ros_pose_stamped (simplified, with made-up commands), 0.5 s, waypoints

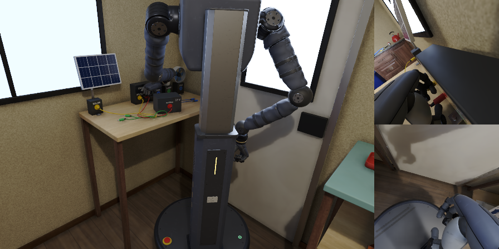R 121 -164 613, -8 52 -85, 31 -80 -52, 12, tips 17 28 106, 18 66 108, 6 44 74, -10 40 66, -21 39 60. L 556 320 839, 9 28 -95, 40 -89 -23, 12, tips 17 -27 106, 18 -65 108, 6 -43 70, -10 -41 60, -22 -40 55. Base. Camera -975 208 1319, 91 -10 -40, -9 -100 3
right_pose: {position: {x: 0.1207, y: -0.1635, z: 0.6129}, orientation: {x: -0.948, y: -0.160, z: -0.005, w: 0.275}}
right_gripper: {position: 0.0115}
right_thumb: {thumb_x: 0.0175, thumb_y: 0.0281, thumb_z: 0.1064}
right_index: {index_x: 0.0178, index_y: 0.0657, index_z: 0.1081}
right_middle: {middle_x: 0.0062, middle_y: 0.0435, middle_z: 0.0743}
right_ring: {ring_x: -0.0098, ring_y: 0.0401, ring_z: 0.0660}
right_little: {little_x: -0.0215, little_y: 0.0392, little_z: 0.0599}
left_pose: {position: {x: 0.5557, y: 0.3197, z: 0.8394}, orientation: {x: -0.969, y: -0.197, z: -0.074, w: 0.131}}
left_gripper: {position: 0.0123}
left_thumb: {thumb_x: 0.0171, thumb_y: -0.0266, thumb_z: 0.1064}
left_index: {index_x: 0.0175, index_y: -0.0648, index_z: 0.1079}
left_middle: {middle_x: 0.0062, middle_y: -0.0431, middle_z: 0.0695}
left_ring: {ring_x: -0.0099, ring_y: -0.0414, ring_z: 0.0602}
left_little: {little_x: -0.0217, little_y: -0.0397, little_z: 0.0550}
base: {forward: 0.0000, left: 0.0000, turn_left: 0.000}

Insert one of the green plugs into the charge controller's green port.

right_pose: {position: {x: 0.0927, y: -0.1736, z: 0.7078}, orientation: {x: -0.961, y: -0.161, z: -0.044, w: 0.222}}
right_gripper: {position: 0.0113}
right_thumb: {thumb_x: 0.0171, thumb_y: 0.0284, thumb_z: 0.1069}
right_index: {index_x: 0.0177, index_y: 0.0649, index_z: 0.1081}
right_middle: {middle_x: 0.0061, middle_y: 0.0438, middle_z: 0.0750}
right_ring: {ring_x: -0.0093, ring_y: 0.0401, ring_z: 0.0658}
right_little: {little_x: -0.0211, little_y: 0.0392, little_z: 0.0602}
left_pose: {position: {x: 0.5185, y: 0.3320, z: 0.8796}, orientation: {x: -0.977, y: -0.182, z: -0.057, w: 0.091}}
left_gripper: {position: 0.0105}
left_thumb: {thumb_x: 0.0173, thumb_y: -0.0287, thumb_z: 0.1060}
left_index: {index_x: 0.0174, index_y: -0.0650, index_z: 0.1081}
left_middle: {middle_x: 0.0062, middle_y: -0.0433, middle_z: 0.0746}
left_ring: {ring_x: -0.0099, ring_y: -0.0410, ring_z: 0.0655}
left_little: {little_x: -0.0216, little_y: -0.0397, little_z: 0.0580}
base: {forward: -0.0001, left: 0.0000, turn_left: 0.000}
